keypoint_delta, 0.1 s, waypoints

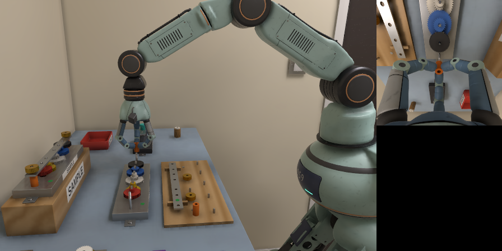R -155 305 799, 0 100 0, -92 0 40, 10, tips 0 -14 132, 11 6 132, -11 6 132. Base. Camera 1236, 0 28 96, 100 -1 0

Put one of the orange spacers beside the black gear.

R499504501491501503509501495t500504498i494497496m506497496 B499499500
